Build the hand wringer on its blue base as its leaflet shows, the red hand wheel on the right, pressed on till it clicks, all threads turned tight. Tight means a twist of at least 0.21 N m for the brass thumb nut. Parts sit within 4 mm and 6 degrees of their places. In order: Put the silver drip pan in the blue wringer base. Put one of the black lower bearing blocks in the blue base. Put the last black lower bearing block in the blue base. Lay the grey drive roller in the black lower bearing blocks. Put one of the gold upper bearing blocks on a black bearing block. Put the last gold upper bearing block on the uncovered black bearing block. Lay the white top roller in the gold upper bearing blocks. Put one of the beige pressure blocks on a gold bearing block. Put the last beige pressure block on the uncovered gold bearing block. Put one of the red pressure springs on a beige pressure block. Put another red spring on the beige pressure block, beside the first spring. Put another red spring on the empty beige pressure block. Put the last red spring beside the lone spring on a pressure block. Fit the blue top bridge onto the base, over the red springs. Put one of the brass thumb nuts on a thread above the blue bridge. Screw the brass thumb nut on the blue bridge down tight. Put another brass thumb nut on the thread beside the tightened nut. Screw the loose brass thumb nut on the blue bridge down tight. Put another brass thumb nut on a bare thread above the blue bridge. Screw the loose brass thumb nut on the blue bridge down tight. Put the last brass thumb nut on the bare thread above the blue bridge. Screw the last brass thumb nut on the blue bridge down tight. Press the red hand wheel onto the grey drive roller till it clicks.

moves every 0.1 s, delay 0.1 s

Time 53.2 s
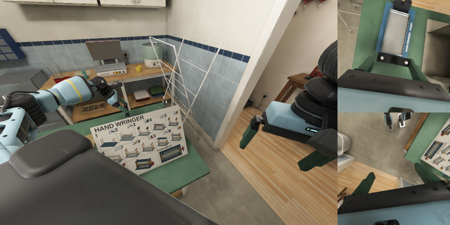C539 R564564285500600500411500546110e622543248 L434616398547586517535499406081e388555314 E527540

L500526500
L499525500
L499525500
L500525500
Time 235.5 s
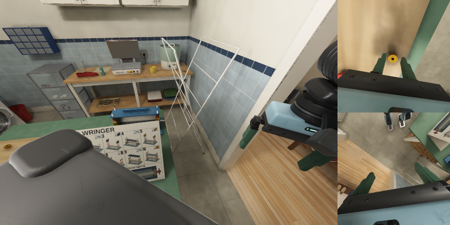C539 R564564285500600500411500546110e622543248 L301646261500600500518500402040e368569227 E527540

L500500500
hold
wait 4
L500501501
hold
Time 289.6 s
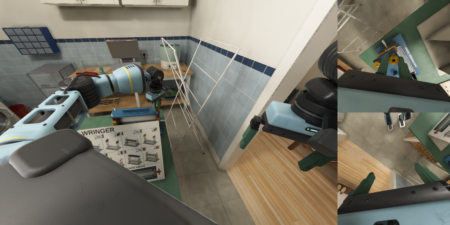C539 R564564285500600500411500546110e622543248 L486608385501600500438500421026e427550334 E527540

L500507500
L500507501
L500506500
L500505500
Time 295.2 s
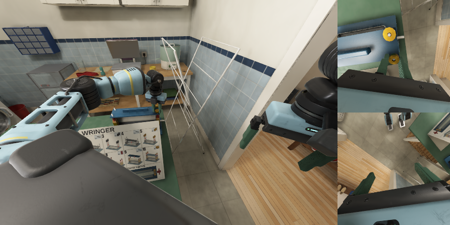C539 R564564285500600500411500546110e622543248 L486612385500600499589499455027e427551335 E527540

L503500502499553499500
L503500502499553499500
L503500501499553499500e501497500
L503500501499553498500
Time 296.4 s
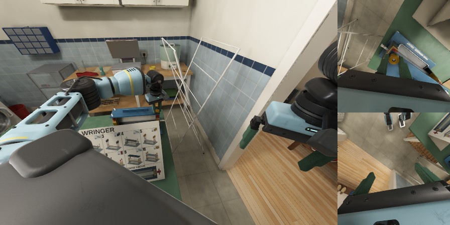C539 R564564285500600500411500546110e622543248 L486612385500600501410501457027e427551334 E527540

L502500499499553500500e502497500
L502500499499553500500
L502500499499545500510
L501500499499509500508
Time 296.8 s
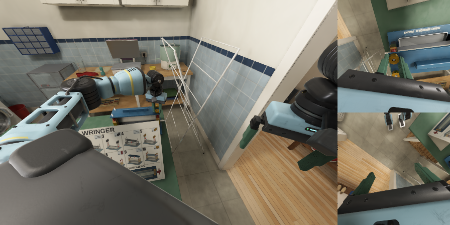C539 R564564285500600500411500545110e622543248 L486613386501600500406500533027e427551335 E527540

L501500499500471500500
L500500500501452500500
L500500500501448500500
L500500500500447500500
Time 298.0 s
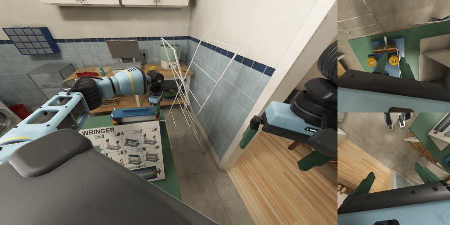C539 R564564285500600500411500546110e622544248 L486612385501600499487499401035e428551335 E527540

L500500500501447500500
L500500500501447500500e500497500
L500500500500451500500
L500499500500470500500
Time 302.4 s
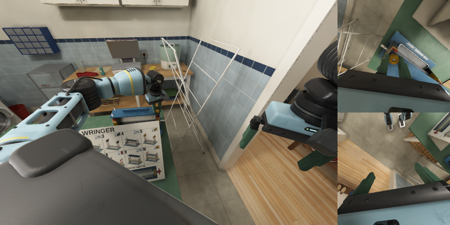C539 R564564285500600500411500546110e623544248 L486613386500600501410501457025e427552334 E527540

L502500499498552500500e502497501
L502500499499553500500
L502500499499546500510
L501500499499510500500
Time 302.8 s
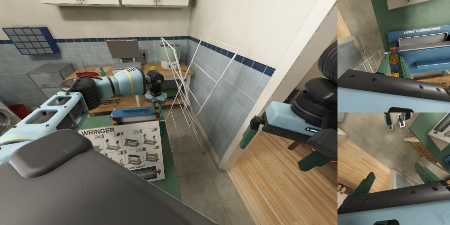C539 R564564285500600500411500546110e622544248 L486612385501600501405500532025e427551334 E527540

L500500499500471500500
L500500500500451500500
L500500500500447500500
L500500500500447500500
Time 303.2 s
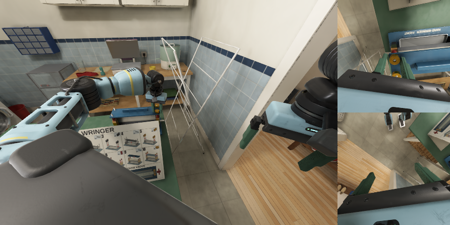C539 R564564285500600500411500546110e622543248 L486612385501600500401501511035e427552334 E527540

L500500500501448501500e501497500
L500500500501448501500
L500499500501448500500
L500501500500448500500
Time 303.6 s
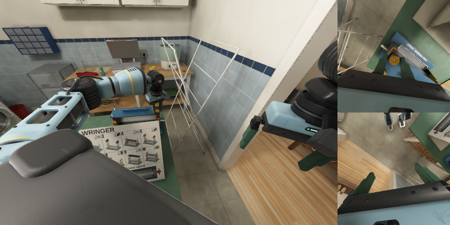C539 R564564285500600500411500545110e622543248 L486612385500600500422500438035e428551335 E527540

L500500500500447500500
L500500500501447500500
L500500500501448500500
L500500500500448500500
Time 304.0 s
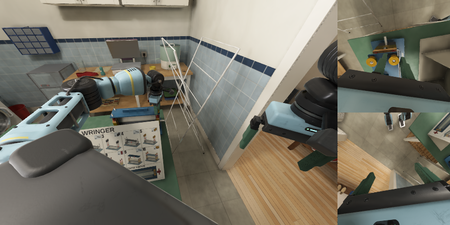C539 R564564285500600500411500546110e622543248 L486612385501600499488500401035e427552334 E527540

L500500500500448500500e501497500
L500500500501448501500
L500500500501447501500
L500501499500447500500
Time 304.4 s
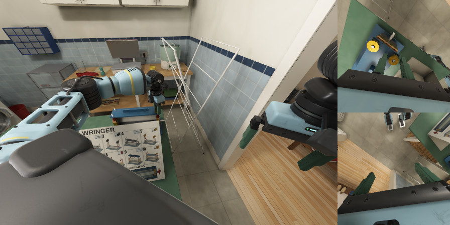C539 R564564285500600500411500545110e622543248 L486613386501600499560499420035e428551335 E527540

L500500500500448500500
L500500500501448500500
L500500500501448501500
L500500500500448500500
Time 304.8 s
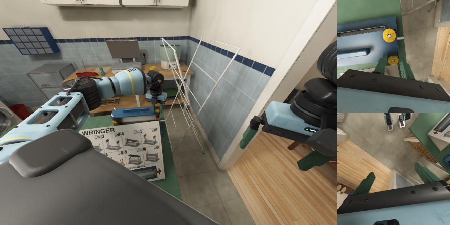C539 R564564285500600500411500546110e622544248 L486613385501600499599499486035e427552335 E527540

L501500500500447500500e500497501
L500500500501447501500
L500500500501448501500
L500499500501448500500
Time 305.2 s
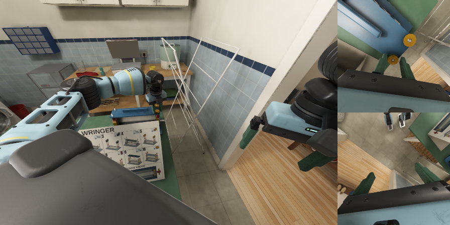C539 R564564285500600500411500546110e622544248 L486613385501600500581499559035e427551334 E527540

L499500500500447500500
L499500500500447500500
L500500500500455500484
L500500500500491500500
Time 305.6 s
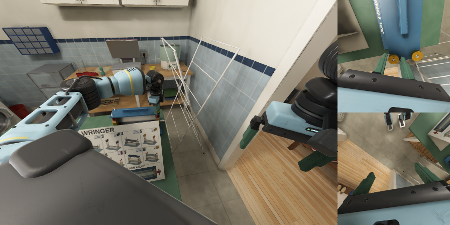C539 R564564285500600500411500546110e622543248 L486612385501600500516500599035e427551334 E527540

L500500501500530500500
L500500501500549500500e501497500
L500500501499553500500
L500500501499553500490
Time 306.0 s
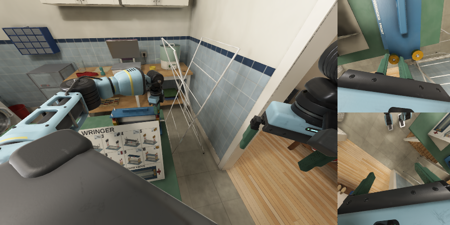C539 R564564285500600500411500546110e622543248 L486612385501600500537500593027e427551335 E527540

L501500501499552499500
L501500501500553499500
L501500501500553500500
L501500502500553500500
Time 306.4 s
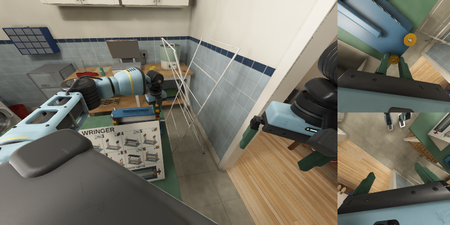C539 R564564285500600500411500546110e622544248 L486613385501600499592499540027e427551335 E527540

L501500502500553499500
L502500502500553499500
L502500502500550499500
L502500502500532499500e502497500
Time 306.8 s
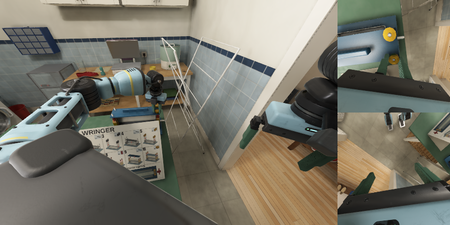C539 R564564285500600500411500546110e622543248 L486613385501600499594499465027e427552335 E527540

L502500502500513499500
hold
hold
L503500501500521499500
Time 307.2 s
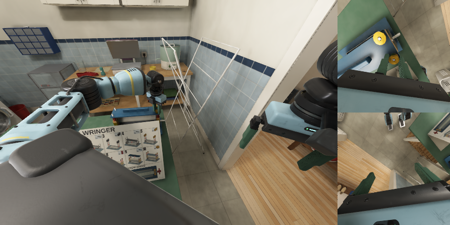C539 R564565286500600500411500546110e623544248 L486613385500600499580499440027e428551335 E527540

L503500501500543499500
L503500501499552499500
L503500501499553499500
L503500501499554499500
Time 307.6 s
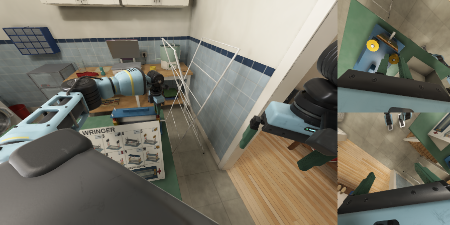C539 R564565285500600500411500546110e623544248 L486613385500600500542500409027e428552335 E527540

L503500501499554499500
L503500500499553499500
L503500500499553499500
L503500500498553499500
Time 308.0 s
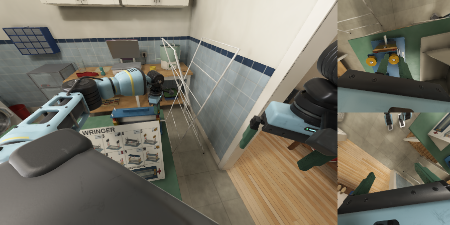C539 R564564285500600500411500546110e623544248 L486613386500600500467500406027e428552335 E527540

L503500500498553499500e502497501
L503500500499553500500
L503500499499554500500
L502500499499554500500
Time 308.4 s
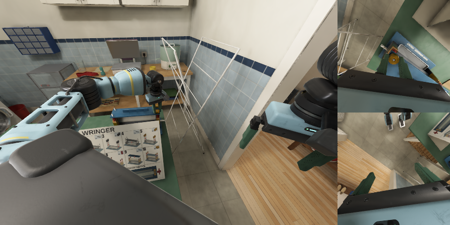C539 R564564285500600500411500546110e623544248 L486613385501600500410501456027e427551335 E527540

L502500499499553500500
L502500499499553500500
L502500499499546500510
L501500499499510500508
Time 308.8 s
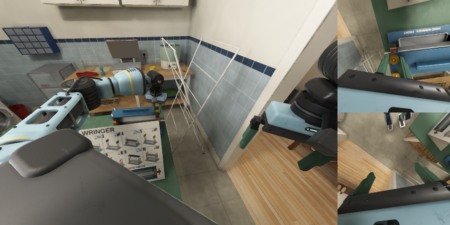C539 R564564285500600500411500546110e622544248 L486613385501600501405501532027e427552334 E527540

L501500499500471500500
L500500500500452500500
L500500500500448500500e501497500
L500500500500448500500
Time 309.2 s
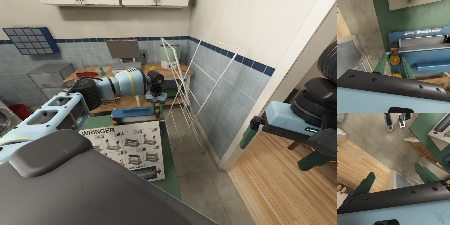C539 R564564285500600500411500546110e622544248 L486613385501600500401501511035e427552335 E527540

L500500500501448500500
L500501500500448501500
L500500500500447501500
L501500500501448500500
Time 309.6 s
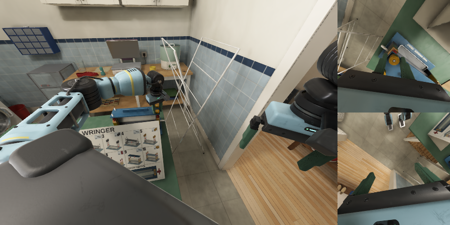C539 R564564285500600500411500546110e622544248 L486613385501600499422500438035e428552335 E527540

L500500500501448500500
L500500500501447500500
L500500500501448500500
L500500500500448500500e500497500
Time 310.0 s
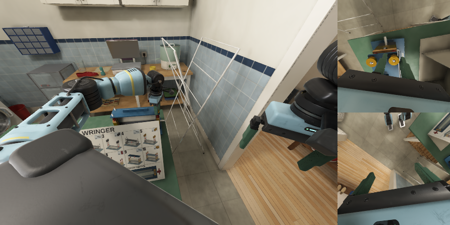C539 R564564285500600500411500546110e622544248 L486613385501600500488500401035e428552335 E527540

L500500500500448500500
L500500500501447501500
L500500500500447501500
L500500500500448500500
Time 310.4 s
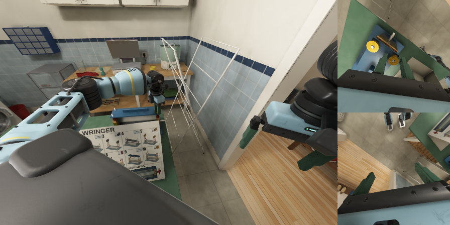C539 R564564285500600500411500546110e622544248 L486613385501600499568499427035e428552335 E527540

L500500500501448500500
L500500500501448500500
L500500500501448500500
L500500500500448501500e500497500
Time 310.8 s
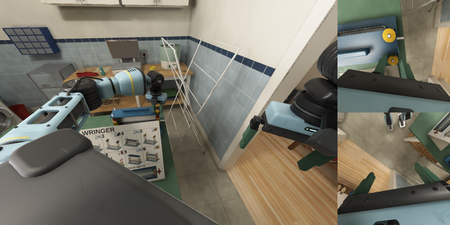C539 R564564285500600500411500546110e622544248 L486613385501600499599499486035e427552335 E527540

L500500500500448501500
L500500500501448500500
L500499500501448500500
L500500500500447500500
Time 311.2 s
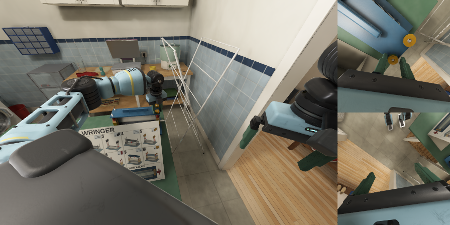C539 R564564285500600500411500546110e622543248 L486613385501600500581499559035e427551334 E527540

L500500500500447500500
L500500500500448500500
L500500500500455500484e501497500
L500500500500491500500
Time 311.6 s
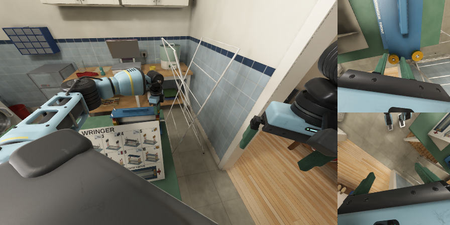C539 R564564285500600500411500546110e622543248 L486613385502600500516500599035e427552334 E527540

L500500500500529500500
L500500501500548500500
L500500501500553500500
L500500501500554500492
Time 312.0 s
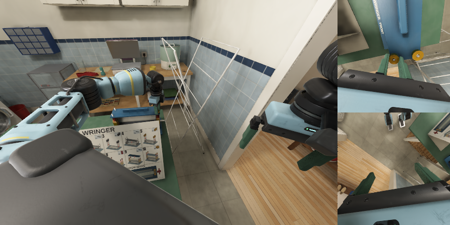C539 R564565285500600500411500546110e622544248 L486613385501600500537500593025e427551335 E527540

L500500501499553500500
L500500502499553500500
L500500502499553500500
L501500502500553500500
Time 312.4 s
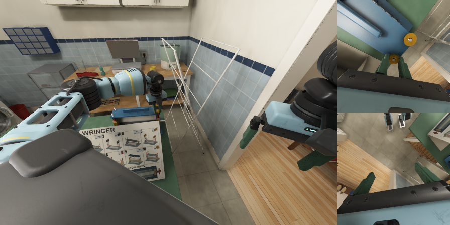C539 R564564285500600500411500546110e622544248 L486613385501600499592499540025e427552335 E527540

L501500502500553499500
L502500502500553499500e501497501
L502500502500553499500
L502500502500553499500
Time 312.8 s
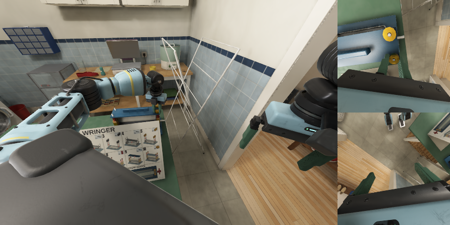C539 R564564285500600500411500546110e623544248 L486613385500600499590499456025e427551335 E527540

L503500502499553499500
L503500502499553499500
L503500502499553499500
L503500501499554499500
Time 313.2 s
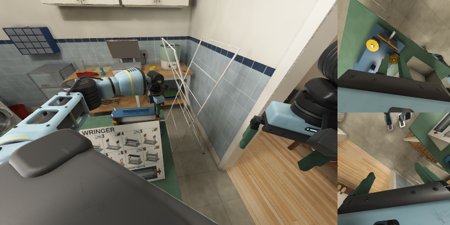C539 R564564285500600500411500546110e623544248 L486613385500600499542500409025e428552335 E527540

L504500501499554499500
L504500500499553499500
L504500500498553499500
L504500500498553499500e502497500
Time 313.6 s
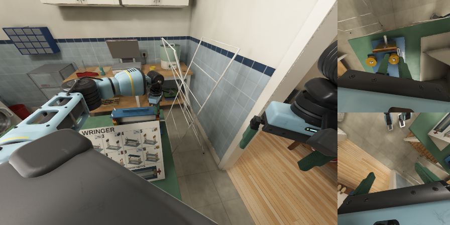C539 R564564285500600500411500546110e623544248 L486613385500600501467500406025e427552335 E527540

L503500499498554499500
L503500499498554499500
L503500499498553499500
L503500499499553499500
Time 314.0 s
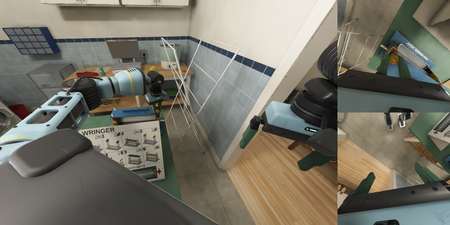C539 R564564285500600500411500546110e622544248 L486613386500600500410500457025e427551335 E527540

L502500499499553500500
L502500499499553500500
L502500499499546500510
L501500499499509500500
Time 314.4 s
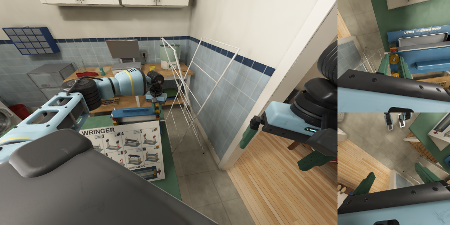C539 R564564285500600500411500546110e622544248 L486613386501600501405500532025e427552334 E527540

L500500499499468500500
L500500499500448500500e500497500
L500500500501445500500
L500500500501445500500
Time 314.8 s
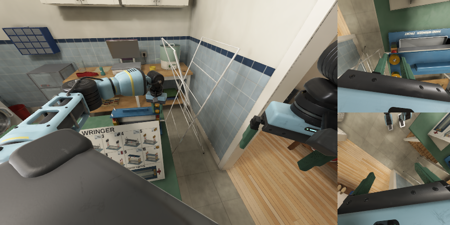C539 R564564285500600500411500546110e622544248 L486613385501600500400501508035e427552335 E527540

L500500500500445500500
L500500500500444500500
L500500500500448500500
L500500500500468500500
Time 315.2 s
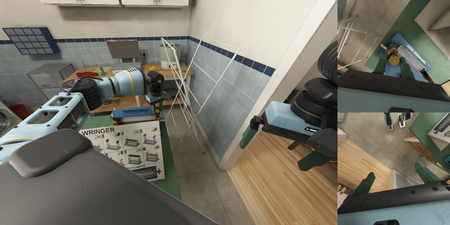C539 R564564285500600500411500546110e622544248 L486613385501600500427500432035e428552335 E527540

L500500500500488500500
hold
hold
hold
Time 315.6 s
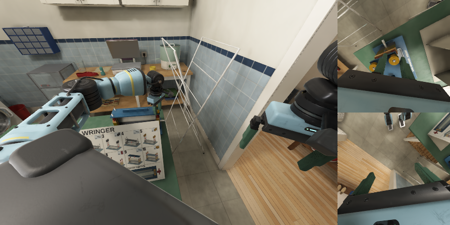C539 R564564285500600500411500546110e622544248 L486613385501600499449500414035e428552335 E527540

hold
L500500500500478501500
L500500500501455501500
L500500500501445500500e499497500
L500500500501444500500
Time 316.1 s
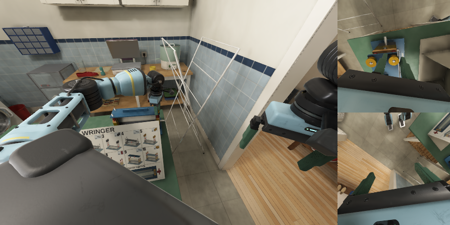C539 R564564285500600500411500546110e622544248 L486613385501600499489500401035e428552335 E527540

L500500500501444500500
L500500500500445500500
L500500500500445500500
L500500500500452500484
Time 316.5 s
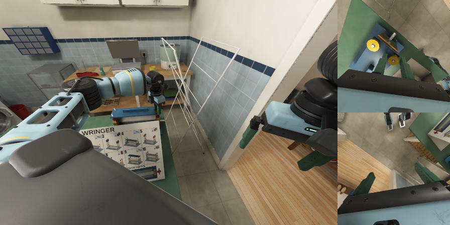C539 R564564285500600500411500546110e622544248 L486613385501600499565499424035e428552335 E527540

L500500500500490500500
L500500500500531500500
L501500499500552500500
L501500499499556500500e501497500
